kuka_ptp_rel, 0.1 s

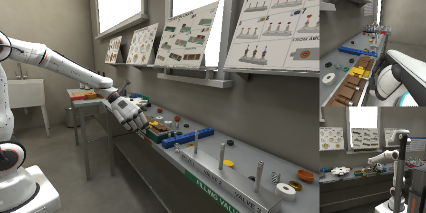R joints -1 -2 120 -74 69 129, 579 -166 43, 51 -16 -84, -29 -96 0, 9, tips 24 45 154, 25 88 157, 9 62 105, -14 57 94, -30 56 84. Torso joints 267. Base. Camera 22 -755 364, 73 64 -25, 66 -75 1

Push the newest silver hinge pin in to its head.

PTP_REL {A1 0.21, A2 0.67, A3 -0.75, A4 0.05, A5 -0.13, A6 -0.16}
GRIP(8.2)
